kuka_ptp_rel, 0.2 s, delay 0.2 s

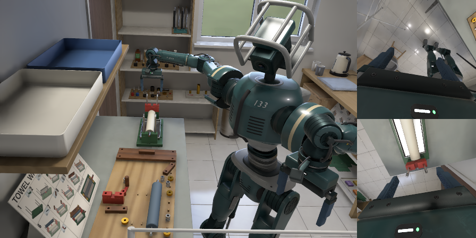R joints 92 117 -87 71 -92 93 -105, 123 -744 229, 1 0 -100, 86 -51 1, 99. L joints 19 104 5 121 115 -103 33, 298 388 370, 0 0 -100, 0 -100 0, 110. Torso joints 486. Base. Camera 864 690 887, -48 -74 -47, -85 53 4

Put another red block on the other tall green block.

R: PTP_REL {A1 2.03, A2 -0.22, A3 -0.39, A4 8.67, A5 0.08, A6 0.20, A7 9.22}
L: PTP_REL {A1 0.05, A2 -0.03, A3 -0.04, A4 -0.01, A5 -0.02, A6 -0.03, A7 -0.01}
